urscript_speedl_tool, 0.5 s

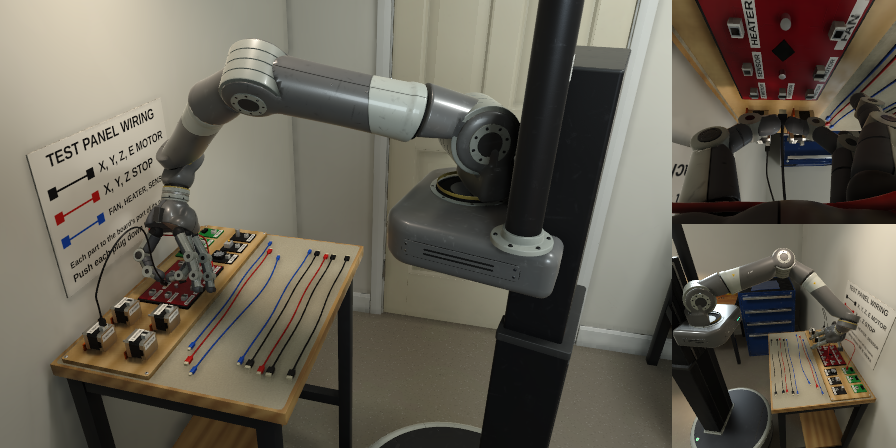R -379 631 978, -10 83 -55, 97 -5 -25, 5, tips 0 -16 159, 30 94 176, 0 12 160, -30 95 176. Base. Camera 694, 0 45 89, 100 1 0

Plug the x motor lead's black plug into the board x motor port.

speedl(in_tool([0.026, -0.003, 0.031, -0.01, -0.09, 0.00]), a=5)
rq_move(255)
set_thumb([0.000, 0.000, 0.000])
set_index([0.000, 0.000, 0.000])
set_middle([0.000, 0.000, 0.000])
set_ring([0.000, 0.000, 0.000])
set_base([0.000, 0.000, 0.000])
